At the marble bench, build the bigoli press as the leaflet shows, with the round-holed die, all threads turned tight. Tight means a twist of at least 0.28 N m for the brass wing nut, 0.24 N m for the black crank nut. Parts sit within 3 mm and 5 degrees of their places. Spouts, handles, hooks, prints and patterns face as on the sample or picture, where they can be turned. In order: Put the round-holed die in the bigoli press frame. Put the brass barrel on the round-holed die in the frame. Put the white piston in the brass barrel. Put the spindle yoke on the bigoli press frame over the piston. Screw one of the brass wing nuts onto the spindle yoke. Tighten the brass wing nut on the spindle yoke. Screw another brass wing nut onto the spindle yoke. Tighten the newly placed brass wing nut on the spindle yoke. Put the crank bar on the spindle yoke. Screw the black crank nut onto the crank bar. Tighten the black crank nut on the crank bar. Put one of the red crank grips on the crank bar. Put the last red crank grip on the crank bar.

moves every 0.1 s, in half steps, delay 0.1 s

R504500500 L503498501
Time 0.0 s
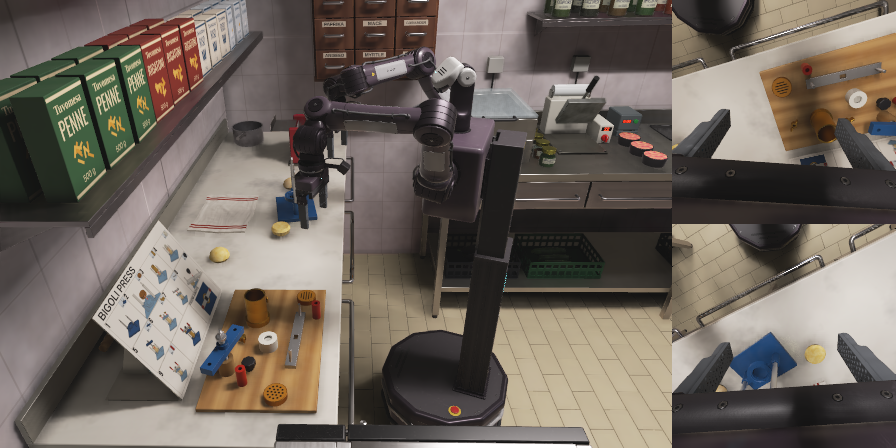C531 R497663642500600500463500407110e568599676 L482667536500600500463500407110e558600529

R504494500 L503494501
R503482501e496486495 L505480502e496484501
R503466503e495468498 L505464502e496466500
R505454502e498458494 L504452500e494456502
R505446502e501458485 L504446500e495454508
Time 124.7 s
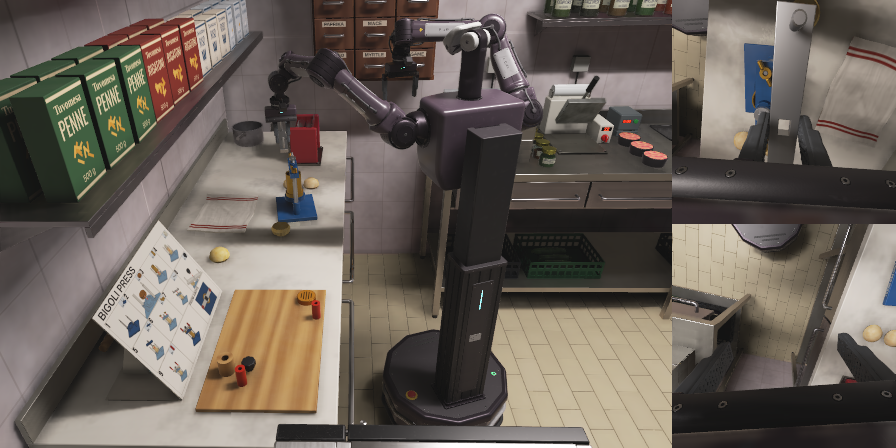C531 R557641719500600500404500471110e629576684 L448668679500600500401500485029e492587616

L526536524
L512538510
L507532502
L504516499
hold
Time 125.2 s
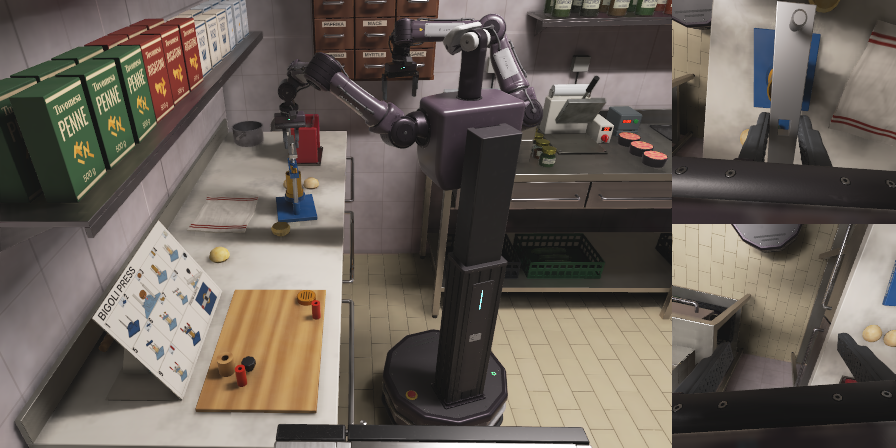C531 R557641718500600500404500471110e628576684 L453678686500600500401500485029e489591619

L506492498500500500500
hold
L503496497
L500504496500498500500
L500512494
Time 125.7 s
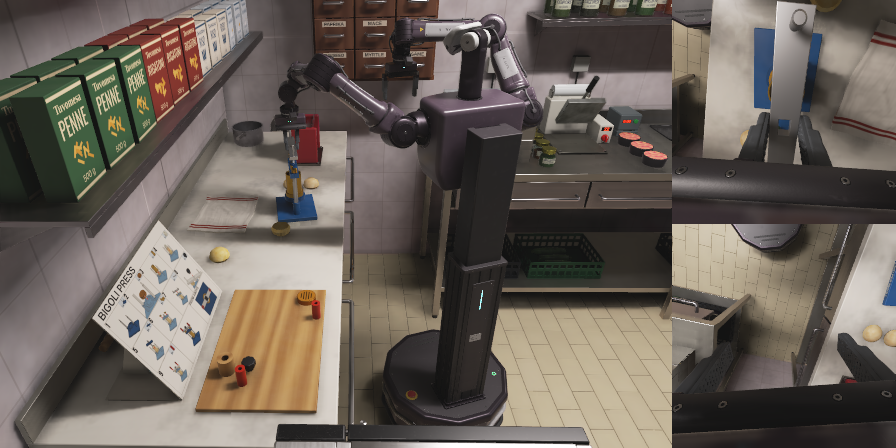C531 R557641718500600500404500471110e629576684 L454679686500600500401500485029e488592620

L502514493
L505514496
L506512498
L504510499
L503504497
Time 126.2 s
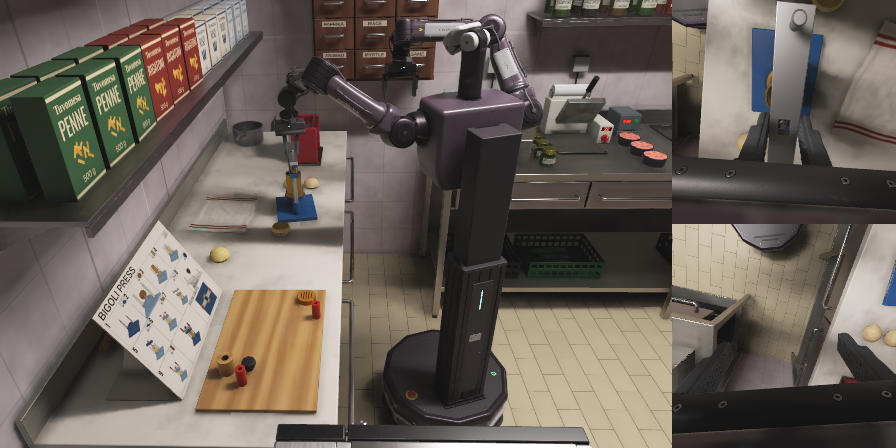C531 R557641718500600500404500471110e628576684 L453684686500600500401500484029e487594619

hold
hold
hold
L503502497
L503508497
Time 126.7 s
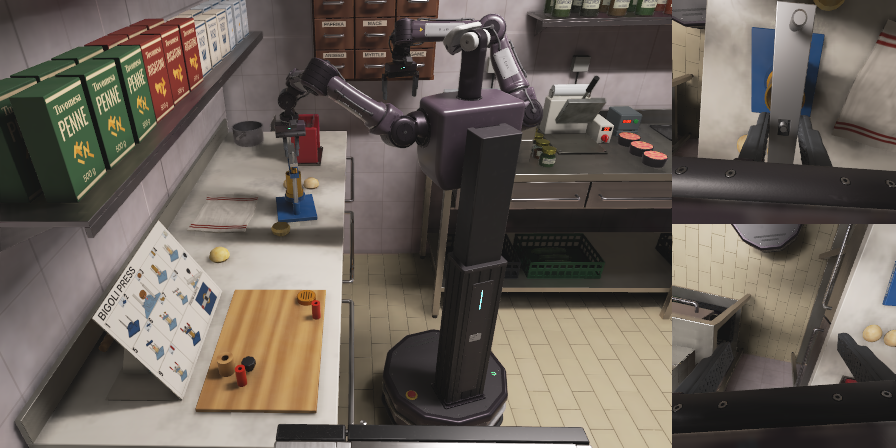C531 R557641719500600500404500471110e628576684 L453685686500600500401500484029e486595619

hold
L503498497
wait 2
L503498497500498500513
L503496497
L503496497500500500500
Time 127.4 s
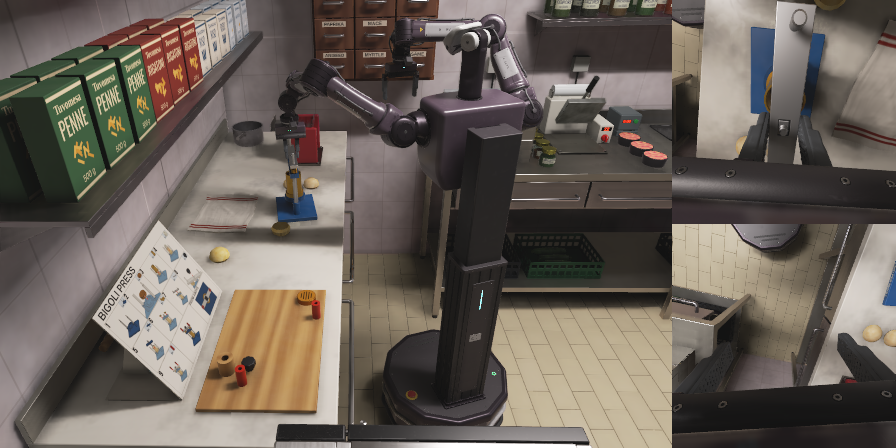C531 R557641718500600500404500471110e628576684 L453687686500600500401500483029e486595620

hold
hold
hold
hold
hold
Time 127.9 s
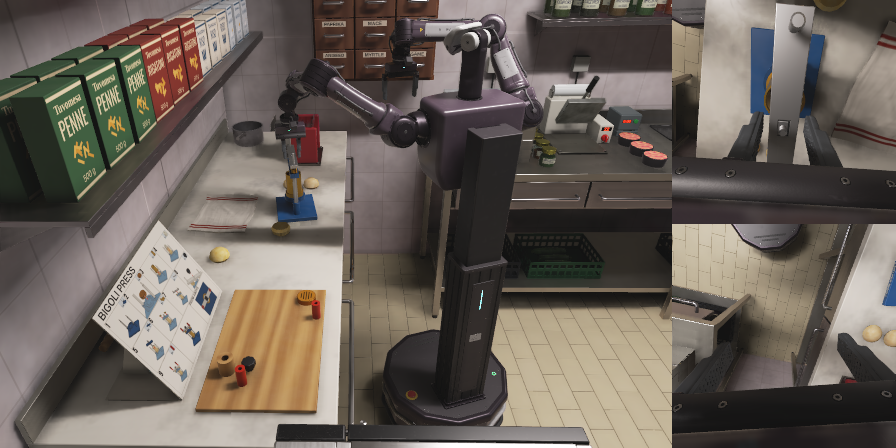C531 R557641718500600500404500471110e628576684 L453687686500600500401500483042e486595620

hold
L503498497
L504498494
hold
hold
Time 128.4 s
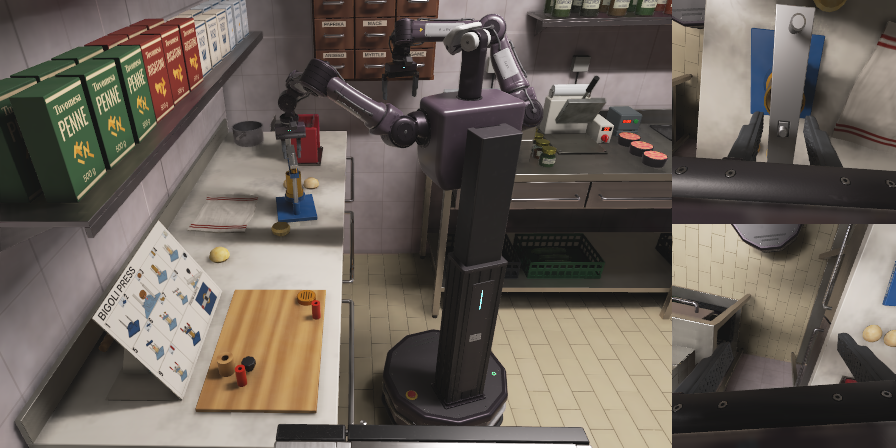C531 R557641718500600500404500471110e628576684 L453687686500600500401500483042e486595619

hold
hold
L504480499
L503462497
L503444497
L503436497
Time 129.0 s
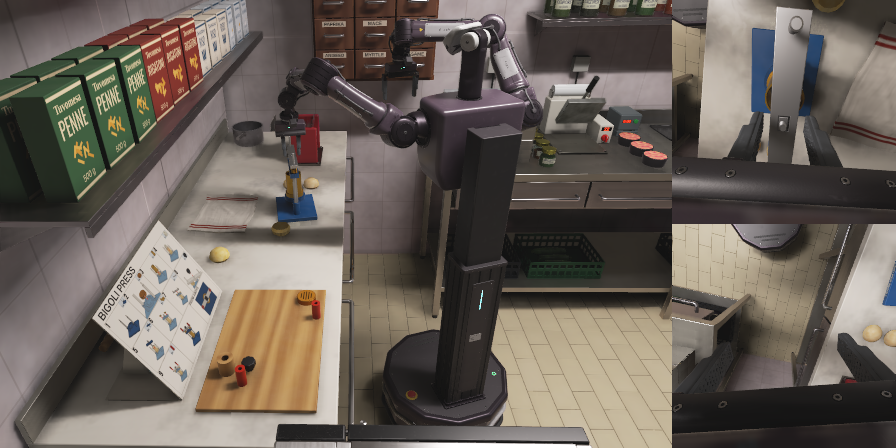C531 R557641718500600500404500471110e628576684 L453683686500600500401500484042e487594619

L504442499
L504458499
L504478499
hold
hold
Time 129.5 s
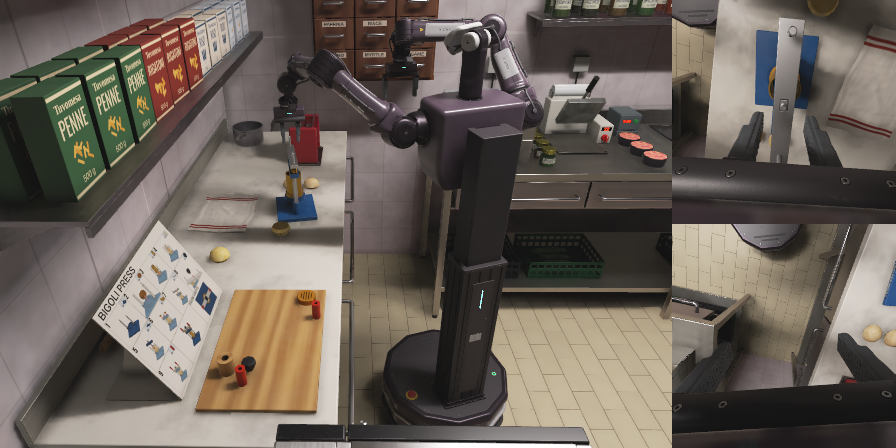C531 R557641718500600500404500471110e628576684 L453671686500600500401500484042e491589619

hold
hold
B498506500
B494516500
B489528500
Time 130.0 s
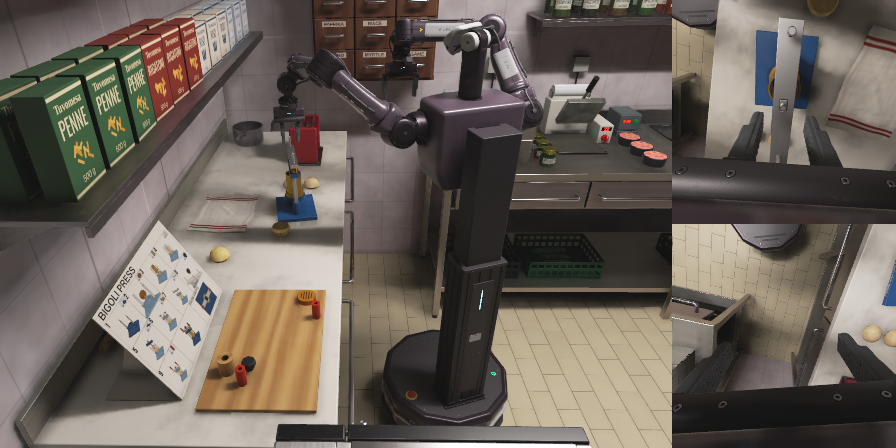C531 R557641718500600500404500471110e628576684 L453671685500600500401500483042e490589619

L492500490 B485537500
B483543500
B483545501
B483543501
B485539500
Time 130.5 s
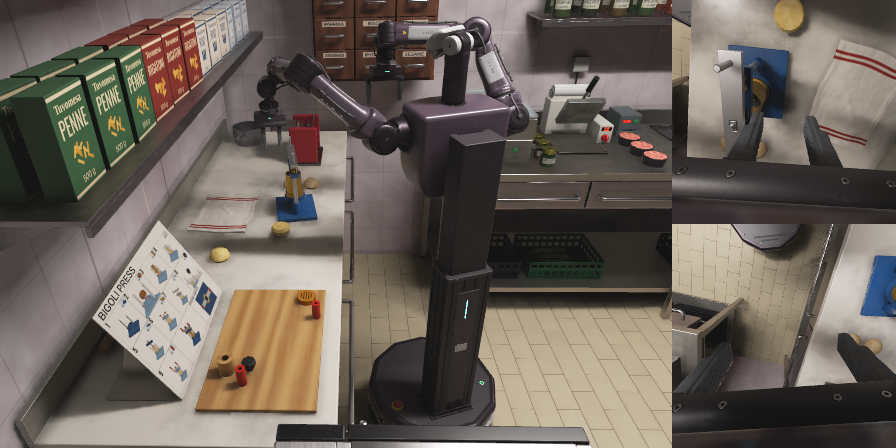C531 R539641704500600500404500471110e610576670 L435671671500600500401500483042e473589605

B488532499
B491522500
B495511500
hold
hold
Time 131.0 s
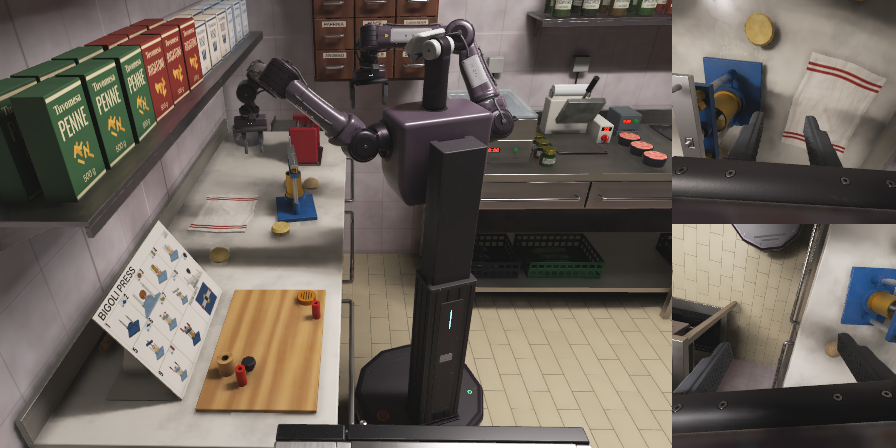C531 R526641694501600500404501471110e598576661 L422671661500600500401500483042e460588596

hold
hold
hold
hold
hold
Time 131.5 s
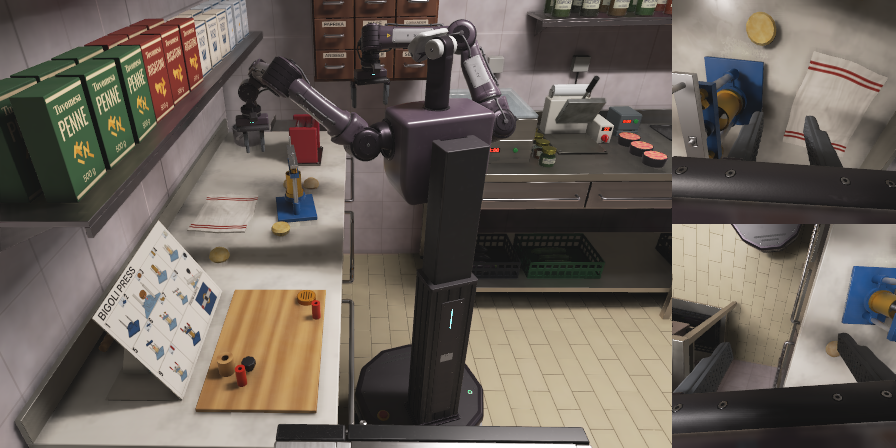C531 R527641695500600500404500471110e598576660 L423671662500600500401500483042e460589596

hold
hold
R506500500 L505498496500500500514
L504500482
L503504461
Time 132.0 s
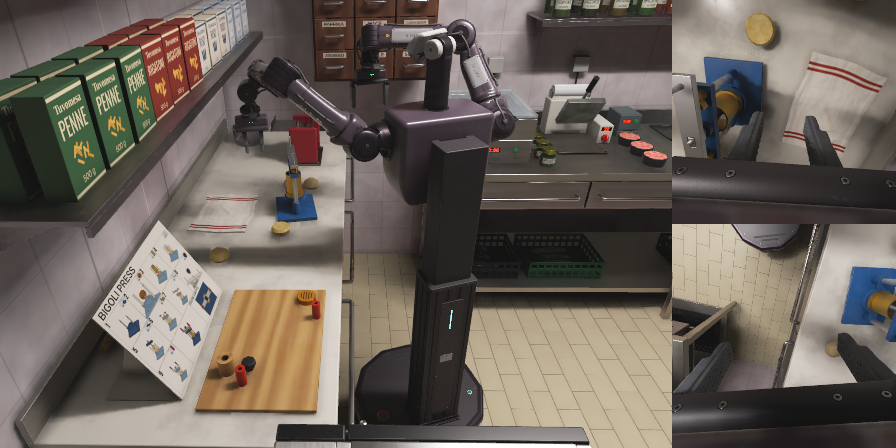C531 R527641695500600500404500471110e598576660 L423671661500600500401500483042e460589595

L501512438500502500500e500502455
L499522422500504500500e508498446
L495536412500508500500e506508440
L490546410500510500500e499520441
L486552411500514500500e501520446
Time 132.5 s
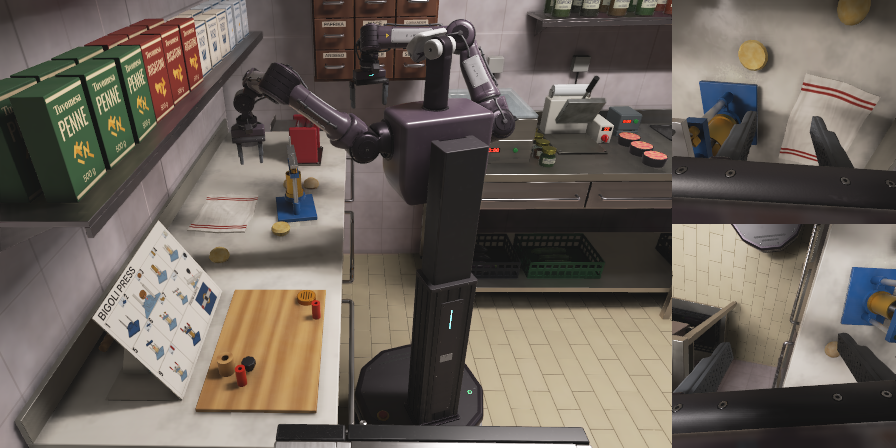C531 R527641694500600500404500471110e598576660 L421676644501600500401501487056e461590581

L483556413498516501500e504518452
L482556411499518503500e502520454
L482554411501520502500
L483550408500522500500
L484546406498522501500
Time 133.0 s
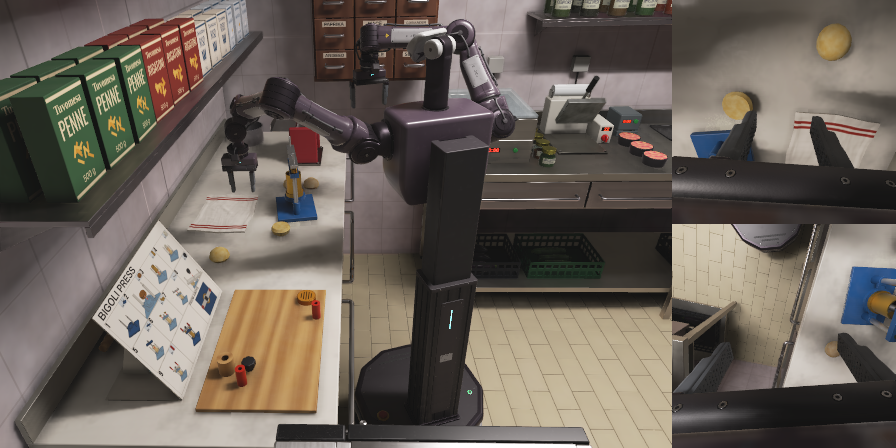C531 R526641694500600500404500471110e598576661 L416692620500600501400500503056e463595566

L486544403498520501500
L487540402498520501500
L489536402501520502500
L491532399501520502500
L494526398500522500500
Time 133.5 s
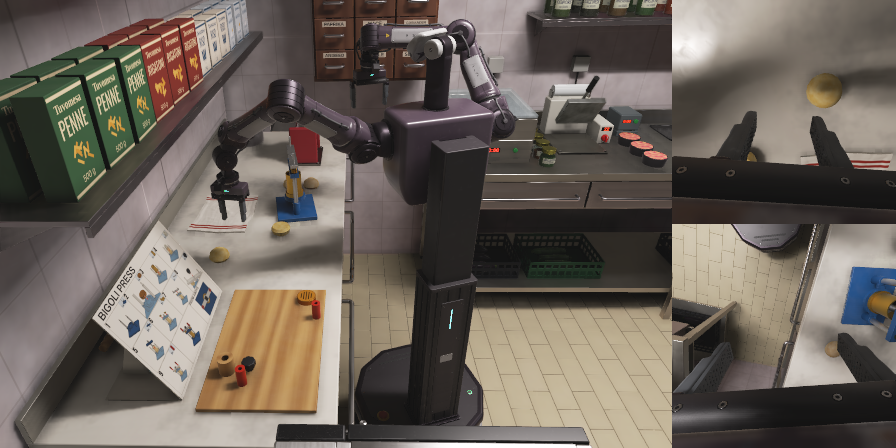C531 R527641694500600500404500471110e598576661 L411704594500600500403500523056e468594559

L498520396500522500500
L501516393499520503500
L506512394498520501500
L507508393500520500500
L510506394500522500500e505494502
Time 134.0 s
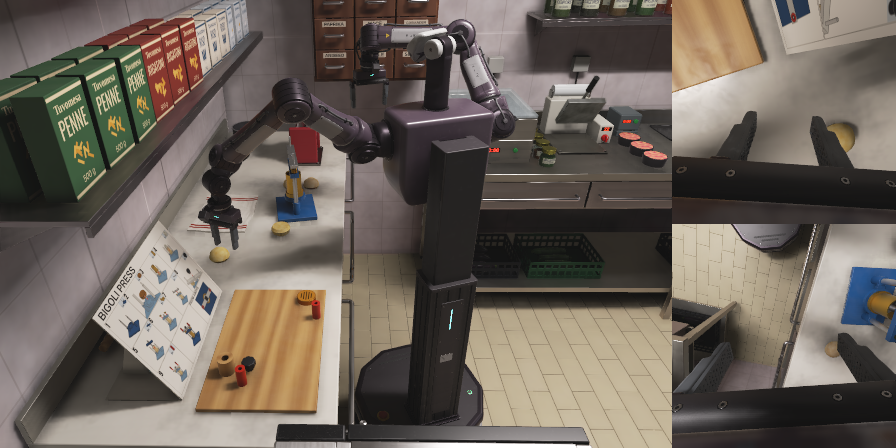C531 R527641694500600500404500471110e598576661 L410710565500600500409500542056e472593555

L514502395500522500500e503494503
L516498394498520501500
L519496395501520502500
L523496395501520502500
L528494396500520500500
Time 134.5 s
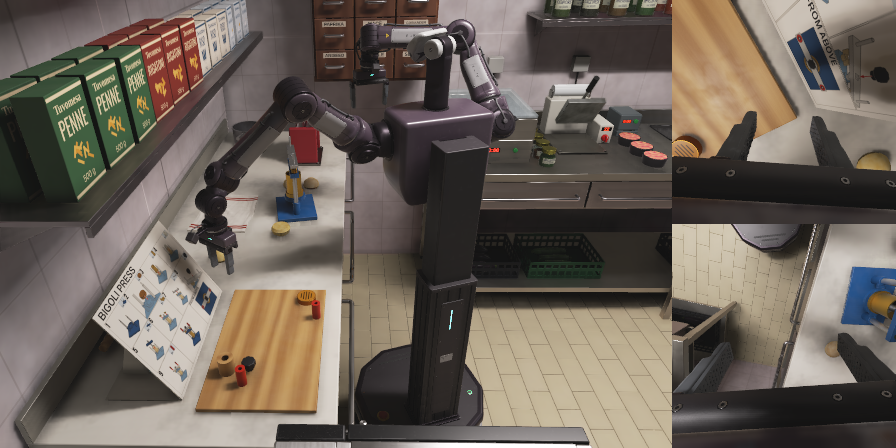C531 R527641694500600500404500471110e598576661 L414711536500600500420500560056e474592554

L530494397500522500500
L533496398498522501500
L537498399498520501500
L542500399500520500500
L545504402500520500500
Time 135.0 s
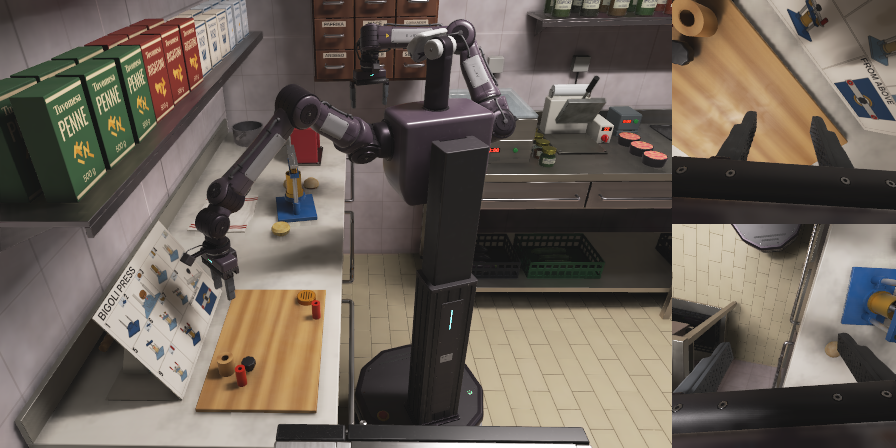C531 R527641694500600500404500471110e598576661 L422710508500600500433500574056e476595549

L548510405500518500500
L550518409500516500500
L552532415499512503500
L551544424499510503500
L543554444498506501500
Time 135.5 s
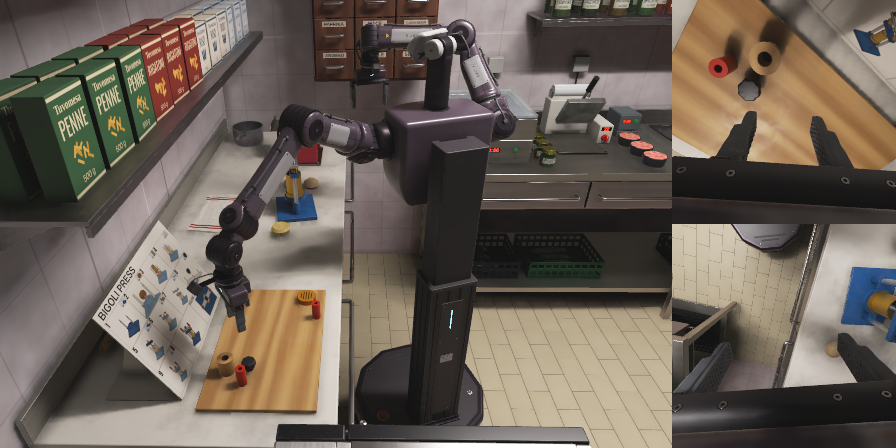C531 R527641694500600500404500471110e597576661 L434715482500600500446500584056e479605539

L534560464
L520552484
L509538497500500500500
L503520501
L503506501
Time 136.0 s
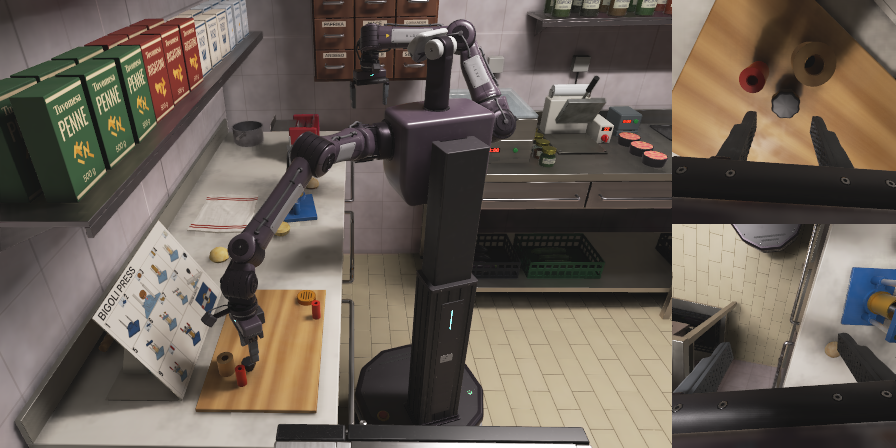C531 R527641694500600500404500471110e597576661 L441729473499600500449499586056e485620530

hold
hold
L499508496500498500500
L494520496499496498500
L495530498499494498500
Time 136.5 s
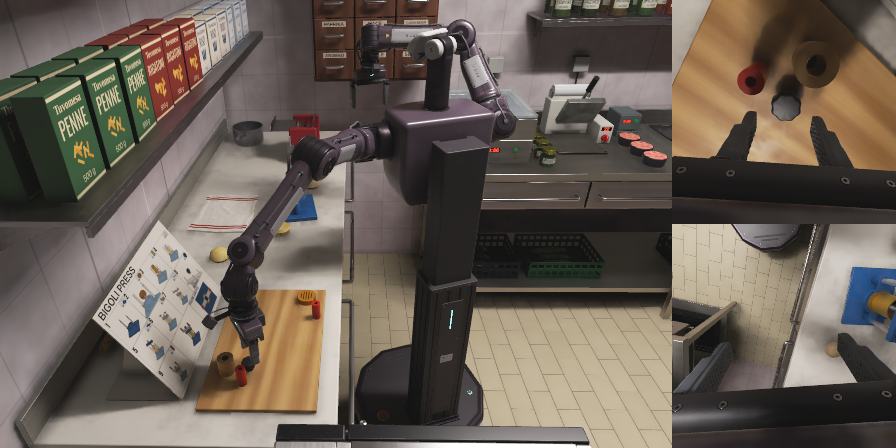C531 R527641694500600500404500471110e597576661 L441731473500600500448500586056e485622529

L497534497498494501500
L499530498
L503520501
L504508500500500500500
hold
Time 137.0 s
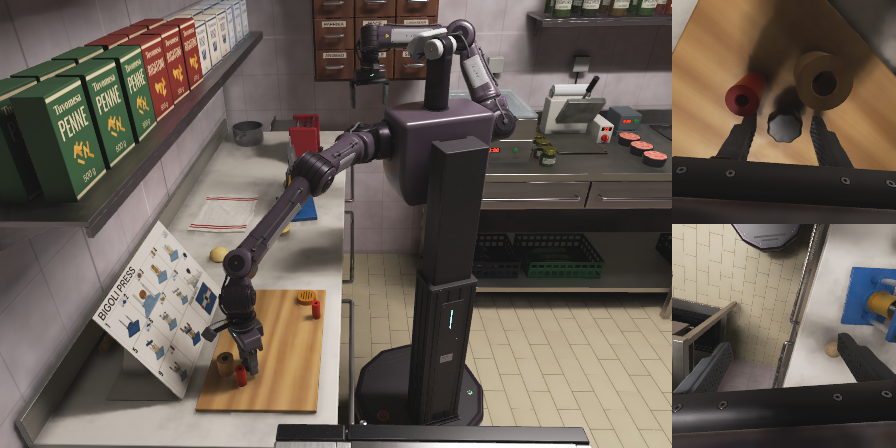C531 R527641694500600500404500471110e597576661 L440739473500600499446500584056e484631528

hold
L500498500500500500460
L502498499500500500460
L503500501500500500460
hold
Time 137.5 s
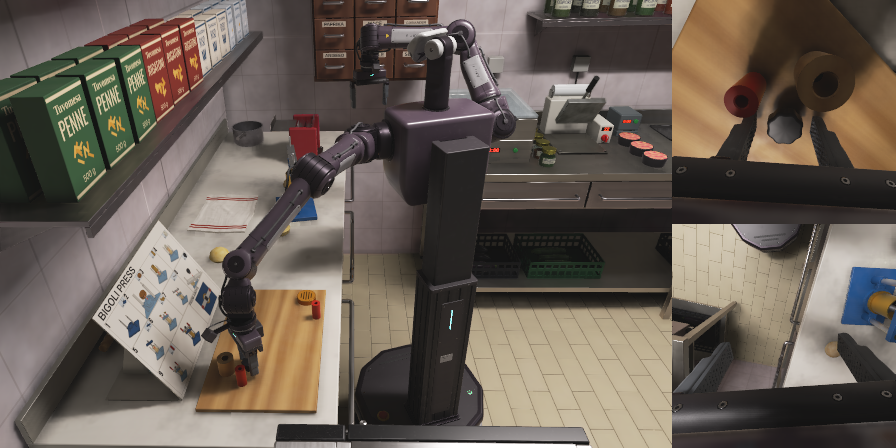C531 R527641694500600500404500471110e597576661 L440740473500600500445501584056e484632528

L502498499
L502498499500500500460
hold
hold
hold
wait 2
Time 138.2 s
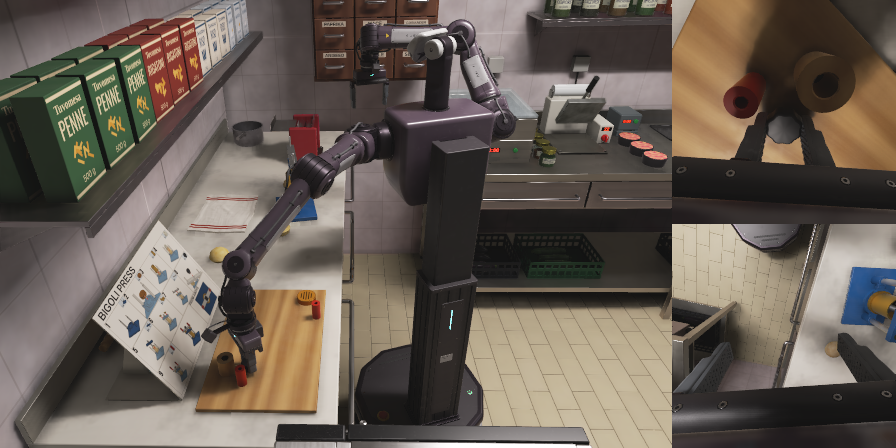C531 R527641694500600500404500471110e597576661 L440740473500600499445501584033e484632528

hold
L503480501
L501460504
L493448515
L479446531
L464448552500496500500
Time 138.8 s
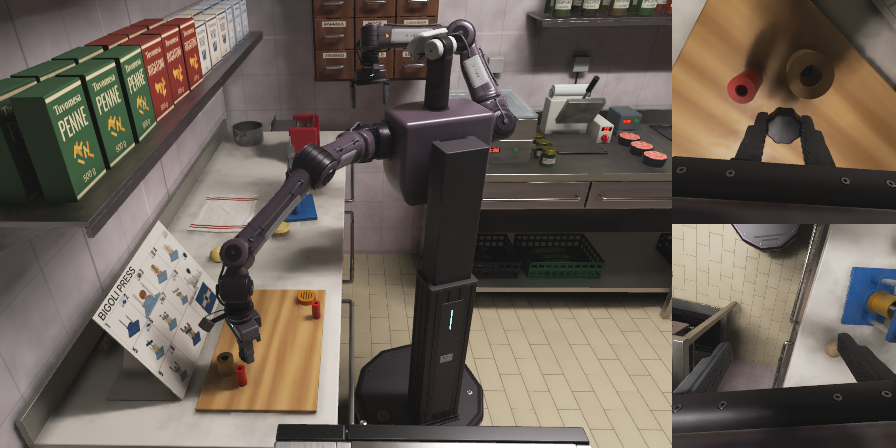C531 R527641694500600500404500471110e597576661 L438731475500600499445501584033e485626528

L453456570500492500500e492464514
L447464581502488499500e492474514
L449468587503486501500
L450474591501482502500
L454476594500478500500
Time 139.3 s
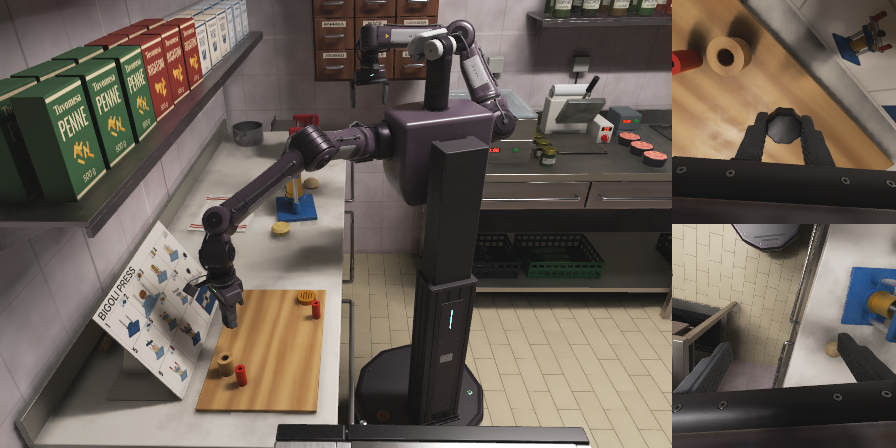C531 R526641694500600500404500471110e597576661 L424721496500600499437500578033e484615531

L456478595502474499500
L459480596502472499500
L462480599500472500500
L466478598500472500500
L472478598502472499500e481512507
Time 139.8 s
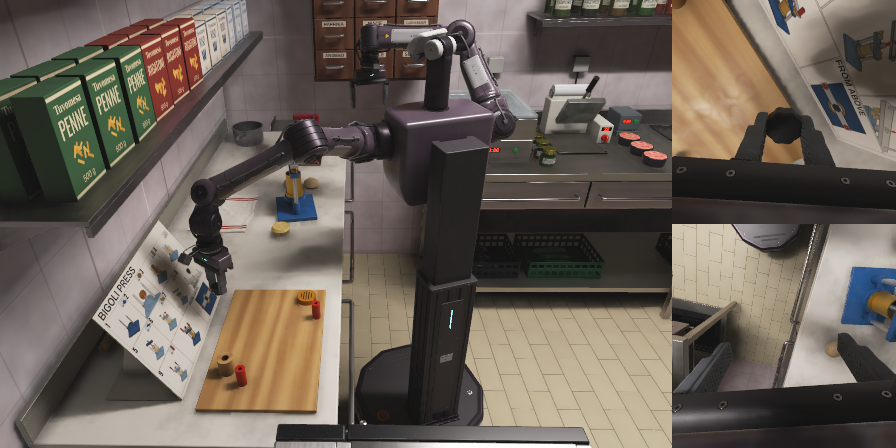C531 R527641694500600500404500471110e597576661 L412715523500600499420501559033e481612535

L475478601502472499500e478510510
L478476602501472502500e475508513
L482474602500472500500e474506516
L487472603502472499500
L489472602500472500500e467494527
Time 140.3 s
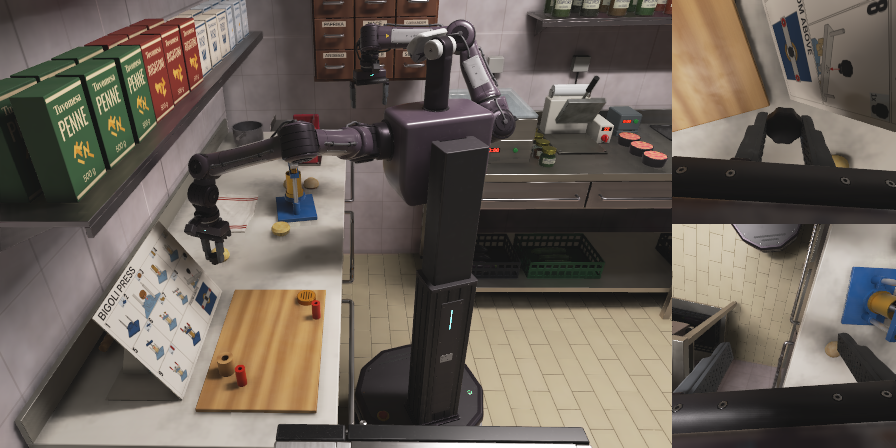C531 R527641694500600500404500471110e598576661 L405709551500600500407500536033e475614537

L495470602500472500500e468480535
L499470603502472499500e470478539
L504468603502470499500e470478541
L508466602500470500500e472474545
L511466600500472500500e475474543
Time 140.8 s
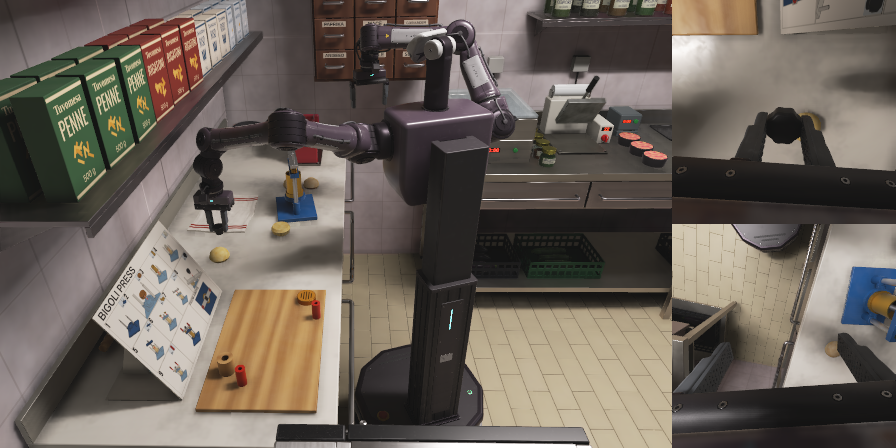C531 R527641694500600500404500471110e598576661 L404700580500600500400501509033e468609546

L515464599503472501500e477472547
L520462599502472499500e479476546
L523462598502472499500e480476550
L527462597500470500500e483472553
L529460596500470500500e486472554
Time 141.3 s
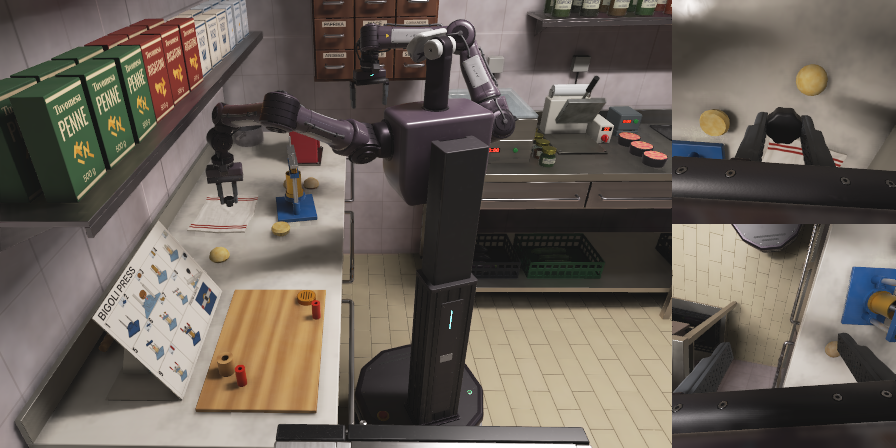C531 R527641694500600500404500471110e598576661 L408691608500600500402500482033e463601558

L533460596502472499500e488476554
L536460593503472501500e493474556
L540458592501472502500e493478556
L544458590502472499500e498474558
L548460589502470499500e499476560
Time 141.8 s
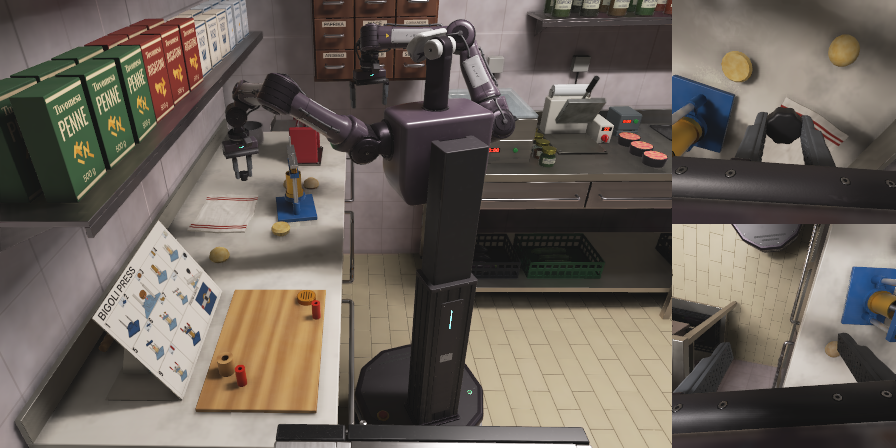C531 R527641694500600500404500471110e598576660 L418680635500600500410500456033e461593573

L551460588502472499500e498484558
L553462587502472499500
L555462586502472499500
L558464583500476500500
L563468583500480500500
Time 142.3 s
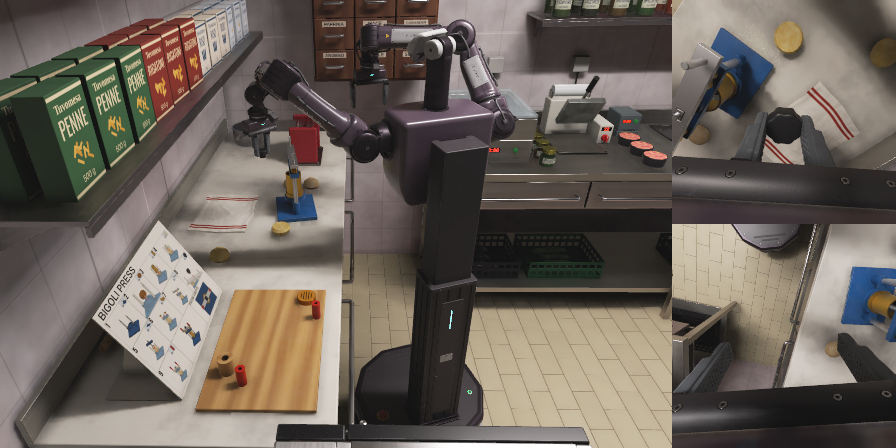C531 R527641694500600500404500471110e598576660 L431670659500600500425500434033e461588588

L566474582502482499500
L570480579502486499500
L564494570502490499500
L556508558
L542526540502498499500e492516541
